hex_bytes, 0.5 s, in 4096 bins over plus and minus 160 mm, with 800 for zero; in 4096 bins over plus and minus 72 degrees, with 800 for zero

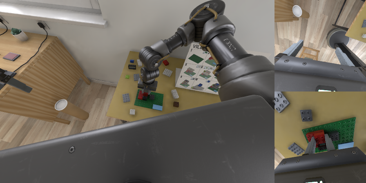R 61 579 297, 0 100 0, 98 0 -22, 31. L -466 306 176, 0 100 0, 99 0 -12, 110. Camera 627, 0 89 46, 100 0 0

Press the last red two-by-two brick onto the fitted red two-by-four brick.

8037FF873800800800DAE800800800800800800000
